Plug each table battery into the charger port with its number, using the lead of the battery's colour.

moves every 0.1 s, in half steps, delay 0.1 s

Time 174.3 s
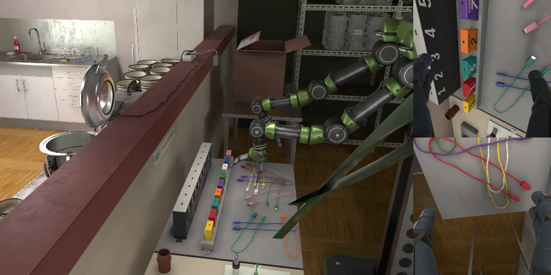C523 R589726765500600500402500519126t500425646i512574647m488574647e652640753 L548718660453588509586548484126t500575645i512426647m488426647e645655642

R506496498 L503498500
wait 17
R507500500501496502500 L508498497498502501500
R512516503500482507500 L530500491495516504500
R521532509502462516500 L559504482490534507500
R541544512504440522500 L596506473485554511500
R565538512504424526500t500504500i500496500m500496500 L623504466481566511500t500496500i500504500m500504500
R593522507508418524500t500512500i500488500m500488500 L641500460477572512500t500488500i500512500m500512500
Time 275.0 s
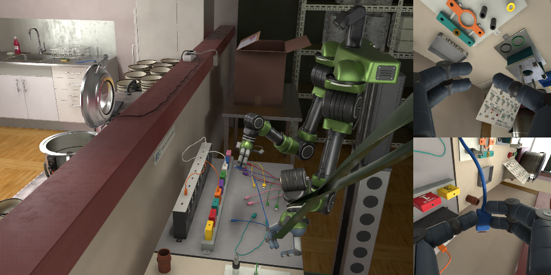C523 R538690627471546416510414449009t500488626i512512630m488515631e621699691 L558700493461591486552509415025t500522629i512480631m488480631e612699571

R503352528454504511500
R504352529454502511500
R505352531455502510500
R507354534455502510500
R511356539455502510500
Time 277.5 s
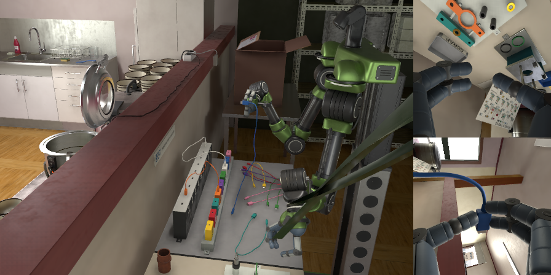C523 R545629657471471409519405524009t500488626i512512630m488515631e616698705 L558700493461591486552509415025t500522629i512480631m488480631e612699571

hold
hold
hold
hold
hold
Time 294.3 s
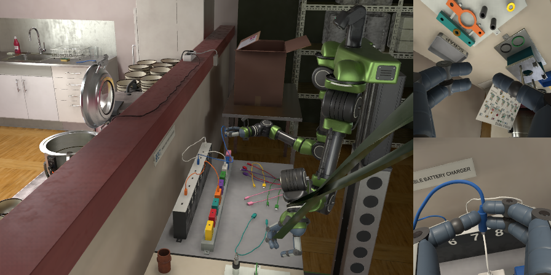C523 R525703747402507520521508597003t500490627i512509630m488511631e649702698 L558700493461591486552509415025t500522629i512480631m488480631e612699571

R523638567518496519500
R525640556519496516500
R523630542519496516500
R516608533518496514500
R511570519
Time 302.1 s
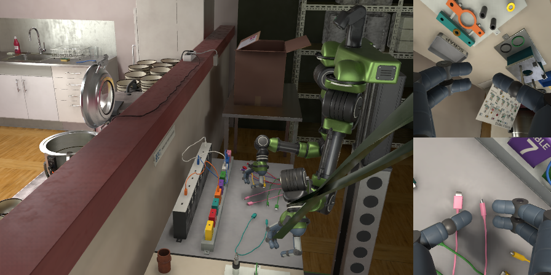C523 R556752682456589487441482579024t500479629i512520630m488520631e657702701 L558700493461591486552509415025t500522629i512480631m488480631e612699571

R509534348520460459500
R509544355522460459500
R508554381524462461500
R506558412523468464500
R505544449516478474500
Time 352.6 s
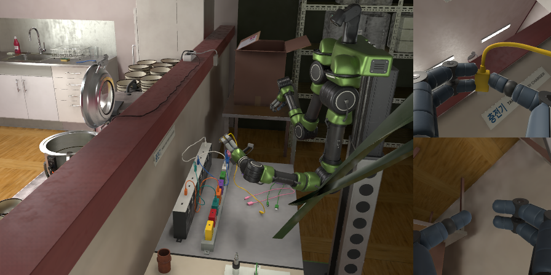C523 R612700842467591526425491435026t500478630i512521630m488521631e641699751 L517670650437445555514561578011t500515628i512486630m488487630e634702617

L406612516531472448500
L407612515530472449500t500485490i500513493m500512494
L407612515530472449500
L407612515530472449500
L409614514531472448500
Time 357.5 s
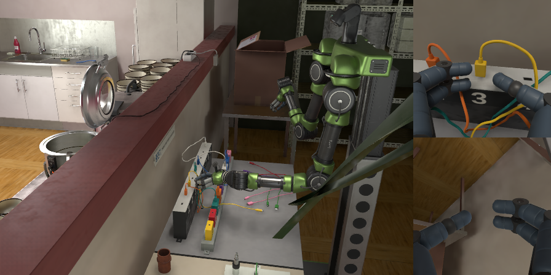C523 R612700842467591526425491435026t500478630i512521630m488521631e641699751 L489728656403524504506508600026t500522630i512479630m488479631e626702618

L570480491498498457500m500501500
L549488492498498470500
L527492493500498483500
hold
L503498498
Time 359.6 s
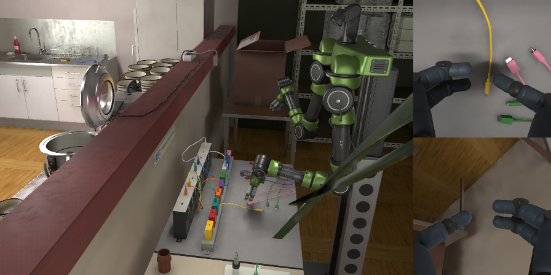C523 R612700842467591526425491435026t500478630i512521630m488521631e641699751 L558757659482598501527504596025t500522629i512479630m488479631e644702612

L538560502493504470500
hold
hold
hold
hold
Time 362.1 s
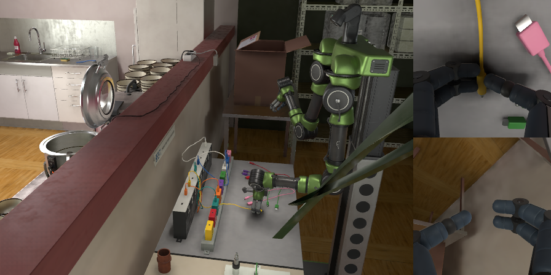C523 R612700842467591526425491435026t500478630i512521630m488521631e641699751 L566774659499600498535502593004t500510626i512489629m488489629e639702614

L498474494505500506500
L489442488509500513500
L467408475517500530500
L446392460522500544500i500510494m500511494
L431388446521498554500
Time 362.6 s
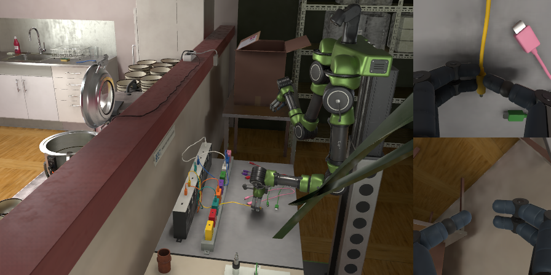C523 R612700842467591526425491435026t500478630i512521630m488521631e641699751 L564767658493600502535500594003t500509626i512489630m488489630e643702613

L420392440519496558500
L414394436516496557500
L412398433515494556500
L412398433514494554500
L414400431514494554500
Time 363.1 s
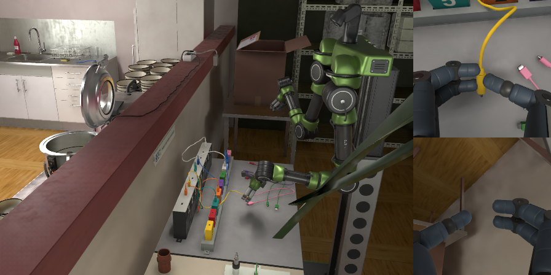C523 R612700842467591526425491435026t500478630i512521630m488521631e641699751 L545742645453587516533500594003t500509626i512489630m488489630e651701616

L417398432515494556500
L417396432515494556500
L419394432514494557500
L421392431514494557500
L424392432512494558500
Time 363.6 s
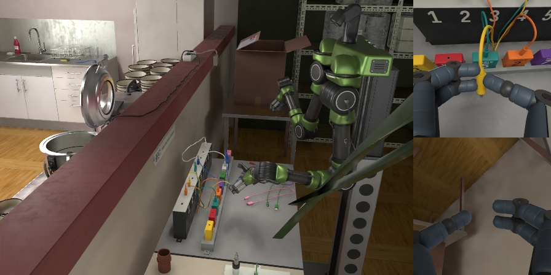C523 R612700842467591526425491435026t500478630i512521630m488521631e641699751 L528723634426564522529502596003t500509626i512489630m488489630e648701619

L425394430512492558500
L424404422510492562500
L424424412510492562500
L433478403508492559500
L443536400505492548500
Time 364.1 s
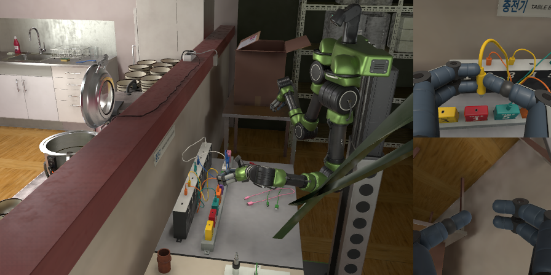C523 R612700842467591526425491435026t500478630i512521630m488521631e641699751 L512702619406526522524505597003t500509626i512489630m488489630e639702619

L463590411504492536500
L480620424503492525500
L496638439501494519500
L505642452500494517500
L508630463497494517500
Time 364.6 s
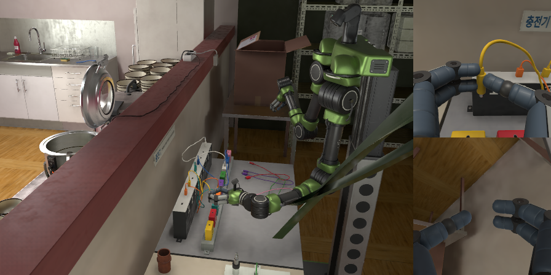C523 R612700842467591526425491435026t500478630i512521630m488521631e641699751 L503720600402499517517507598003t500509626i512489630m488489630e628702614

L506608474498494514500
L506568484497496510500
L503534493
hold
hold
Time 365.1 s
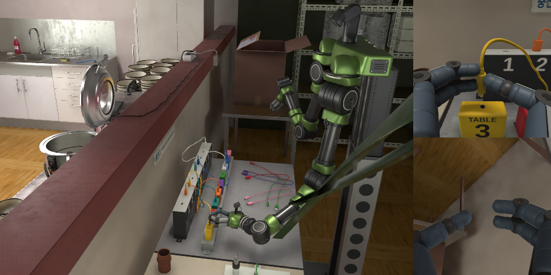C523 R612700842467591526425491435026t500478630i512521630m488521631e641699751 L504737596402491515514510599003t500509626i512489630m488489630e623702610

hold
hold
L502500499
hold
L504506499502500499500
L506514498504500499500
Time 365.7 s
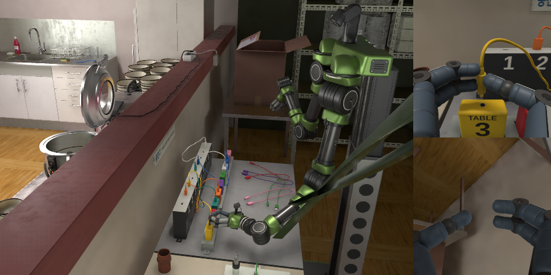C523 R612700842467591526425491435026t500478630i512521630m488521631e641699751 L504737596401491515514510599003t500509626i512489630m488489630e623702611

L504520499506500501500
L500520500
L497518500
L496514501
L497512500
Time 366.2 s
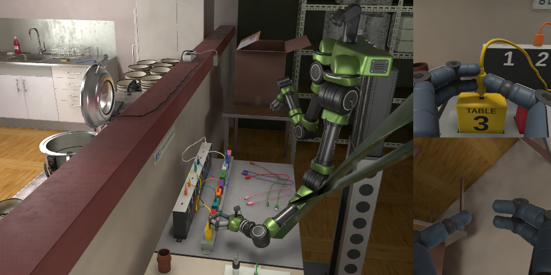C523 R612700842467591526425491435026t500478630i512521630m488521631e641699751 L504741596402491514514508599003t500509626i512489630m488489630e621702609

L500510500
L503510500
hold
hold
hold
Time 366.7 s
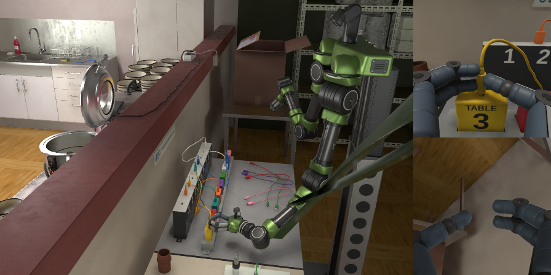C523 R612700842467591526425491435026t500478630i512521630m488521631e641699751 L504742596402490514514508599003t500509626i512489630m488489630e619701609

L502512499
L502518499
L503522498
L503526498
L503528500500500497500
L501530502501500494500t500493497i500509495m500509495
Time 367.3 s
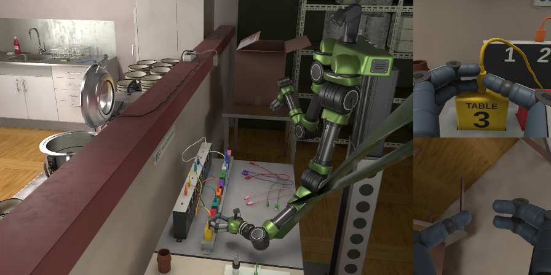C523 R613700842467591526425491435026t500478630i512521630m488521631e641699750 L504743596402490514514508599002t500509625i512489630m488489630e618701608

L501526502
hold
L504508499500500497500t500491495i500510494m500509495
L503500500
L502498499
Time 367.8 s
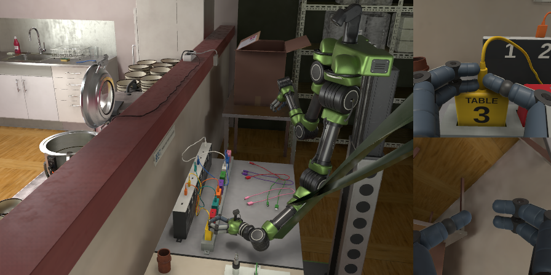C523 R613700842467591526425491435026t500478630i512521630m488521631e641699750 L503745596401491515514508599003t500509626i512489631m488490630e617701607

L502496499t500490494i500511493m500510494
hold
hold
Lt500493496i500509495m500508496
Lt500494497i500508496m500507496
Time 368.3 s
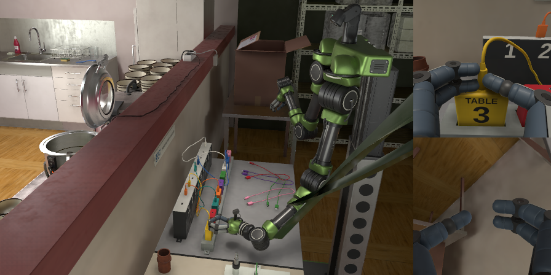C523 R612700842467591526425491435026t500478630i512521630m488521631e641699751 L504745596401492515514508599003t500509626i512489631m488490630e619701608

hold
hold
Lt500497498i500504498m500504498
L504498499500500497500t500500499i500500499m500501500
L518496497500500490500t500501500i500498500m500498500
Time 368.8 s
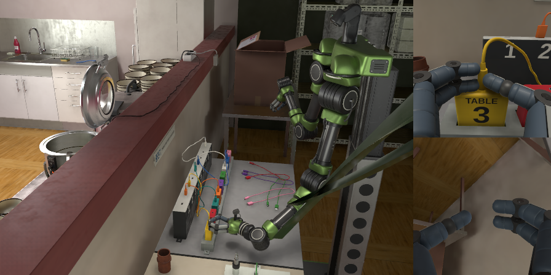C523 R612700842467591526425491435026t500478630i512521630m488521631e641699751 L504745596401492515514508599003t500510627i512489631m488490630e619701608

L535490494498500480500t500503500i500497500m500497500
L557484491494500467500t500504500i500495500m500495500
L572478487492500459500t500509501i500492500m500491500
L582476488493500453500t500508502
L582476488493500453500t500506502
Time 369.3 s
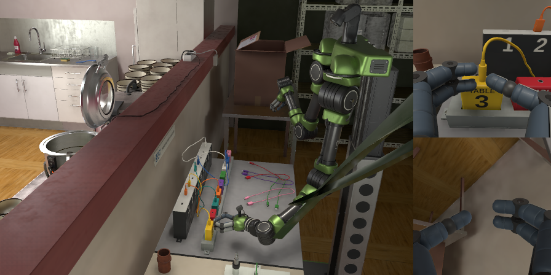C523 R612700842467591526425491435026t500478630i512521630m488521631e641699751 L512743595402511515516508598016t500516627i512483631m488483630e632702616

L578476488495500455500t500504502
L569478487495500459500
L547486491496500471500
L527492493
hold
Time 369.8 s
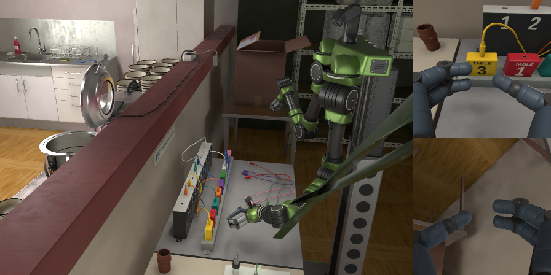C523 R612700842467591526425491435026t500478630i512521630m488521631e641699751 L526739593409539514518507598024t500521629i512480631m488480630e639702622

hold
hold
R491508470500492497500 L508490494487506502500
R478520442499486496500 L515478489472510503500
R462536402499476491500 L522464479454518504500
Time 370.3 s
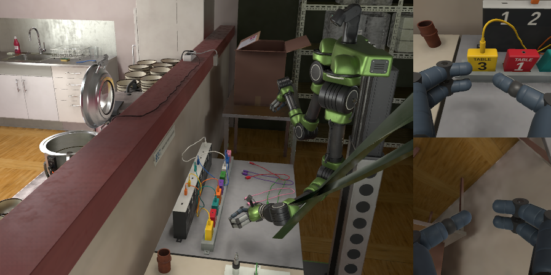C523 R611702839468591524427492432026t500478630i512521630m488521631e641699748 L528738592410540514520513597024t500521629i512480631m488480630e640702623

R452544379499468488500 L528458470442522502500
R446550364498462487500 L531456461437526501500
R444552358497460485500 L532456455434528501500
R443552356498460487500 L531456451434528501500
R443552356498460487500 L531456448433528499500
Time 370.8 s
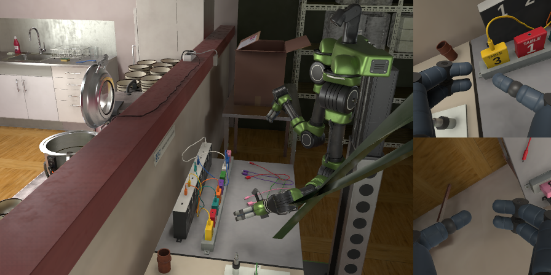C523 R600712812472595516445498416026t500478630i512521630m488521631e648702728 L533729585411544511535552578025t500521629i512480631m488480630e640702623

R446552356496458488500 L529454445434526498500
R446552356496458488500 L531454443434526498500
R446552356495456489500 L530454442434528498500
R446552356495456489500 L530454439435528495500
R448554355496454491500 L530456436435528492500
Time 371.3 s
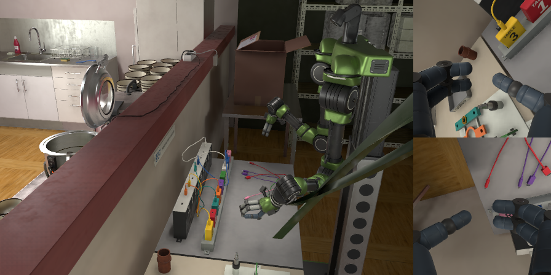C523 R588723782477597506472500404026t500478630i512521630m488521631e662701717 L539720573413549506548579538025t500521629i512480631m488480630e638702622

R449554357497454490500 L529456435436530490500
R450556356497454490500 L529460430437532488500
R452556355497454490500 L531462426439534487500
R451556353496454491500 L531468423443534482500
R454556353497456492500 L532470421445534478500
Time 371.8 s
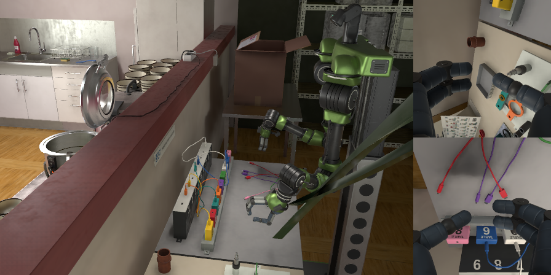C523 R579733756484599500501500400026t500478630i512521630m488521631e669700721 L545713560418557502557582494025t500521629i512480631m488480630e634702618

R453556352497456492500 L533474419448534476500
R453556352497456492500 L534474417451534473500
R453554352497456492500 L534476417453534469500
R453552352498456494500 L534474417457534467500
R451550350498456494500 L534474417458536466500
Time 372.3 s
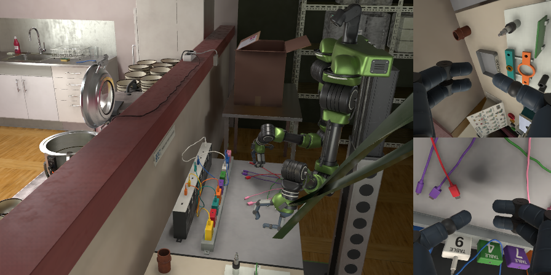C523 R569744726491599496532499405026t500478630i512521630m488521631e665701728 L551708543430571499563562453025t500521629i512480631m488480630e627702610

R450554351500456493500 L535472415459536463500
R450562356501456492500 L539470413459536460500
R455572365504456492500 L539466410458536459500
R463578391504460492500 L536468417462534461500
R473576421504466492500 L531470431467530465500
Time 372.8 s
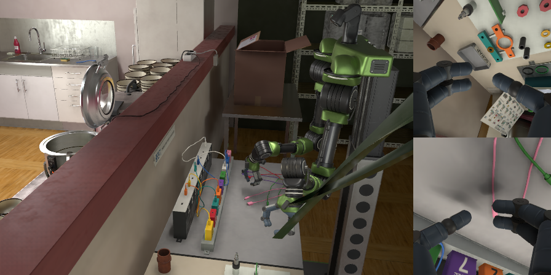C523 R559757696498600496559498419026t500478630i512521630m488521631e649702725 L559703525450586492559527423025t500521629i512480631m488480630e620700600

R483556456503478493500 L522480455478518476500
hold
L506494495495502496500
hold
hold
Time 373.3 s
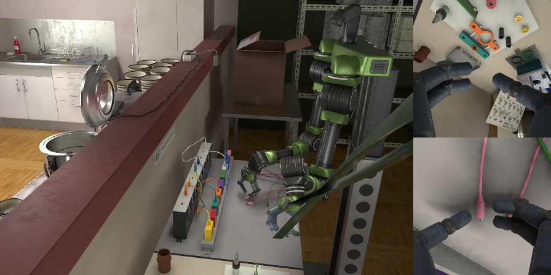C523 R556766689502600498569497427026t500478630i512521630m488521631e642702721 L562700517461591486552509415025t500521629i512480631m488480630e617699595

hold
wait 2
L501498504
R502498503
hold
hold
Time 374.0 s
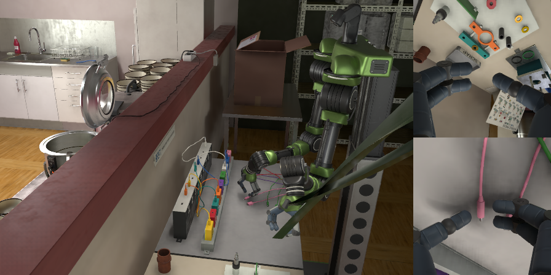C523 R556766689502600498569497427026t500478630i512521630m488521631e642702721 L562700517461591486552509415025t500521629i512480631m488480630e617699596

L504498502
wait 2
R502512503t500502499i500499500m500499500
R504524502500502500500t500507496i500495498m500495498
R504532502500504500500t500503499i500498500m500498500
R504532502t500507497i500495498m500494498
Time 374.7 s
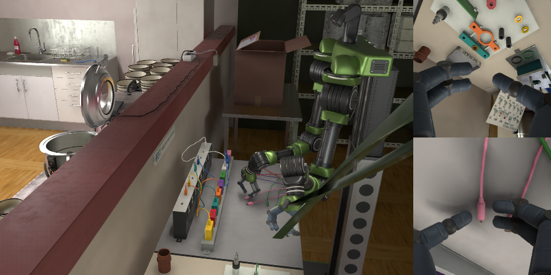C523 R556767689502600498569497427022t500480629i512520630m488519630e642702721 L562700517460591486552509415025t500521629i512480631m488480630e617699596

R501532502t500500501i500499500m500499500
R501530502t500506497i500495498m500495498
R501522502t500497502i500501501m500502501
hold
Rt500494504m500503502
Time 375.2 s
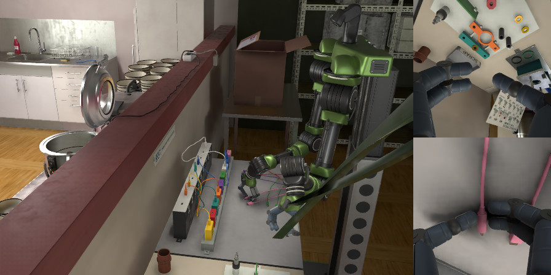C523 R556774689502600498567497426012t500486626i512515629m488515629e641702720 L562700517460591486552509415025t500521629i512480631m488480630e617699596

Rt500499504i500498502m500498502
Rt500501503i500497501m500497501
Ri500496501m500496501
Rt500502502i500495500m500495500
Rt500502502i500495500m500495500
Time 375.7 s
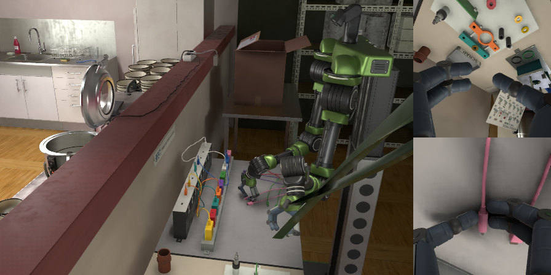C523 R556773689501600498567498426009t500488627i512513630m488513630e641702720 L562700517460591486552509415025t500521629i512480631m488480630e617699596

Rt500497502i500498500m500501500
Rt500503499i500496498m500496498
Rt500509496i500492496m500492496
Rt500513492i500489494m500488494
Rt500512493
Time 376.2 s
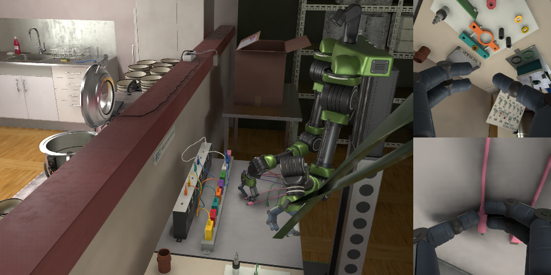C523 R556773689501600498567498426005t500489627i512511630m488511630e641702720 L562700517460591486552509415025t500521629i512480631m488480630e617699596

hold
hold
R504474505496500501500
R505438506490502503500
R505394514476504505500
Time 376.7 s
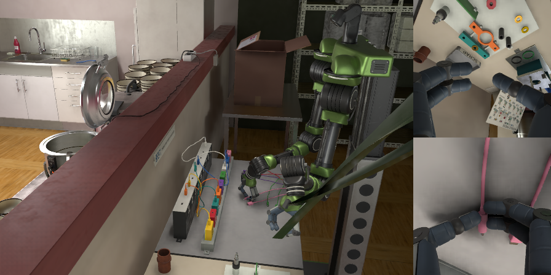C523 R557772689502600497567497426003t500490626i512510630m488511630e642702721 L562700517461591486552509415025t500521629i512480631m488480630e617699596

R512366523464506508500
R513354535455506510500
R512350543453504509500
R508350549453504509500
R503350552453504509500
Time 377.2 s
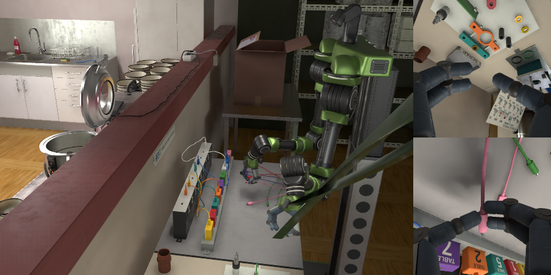C523 R558748693496597474565483426003t500490626i512510630m488511630e651702726 L562700517460591486552509415025t500521629i512480631m488480630e617699596

R501354553453504509500
R500354554454504511500 L501498502
R501356556454502511500
R501354556453502514500
R499356557453500514500
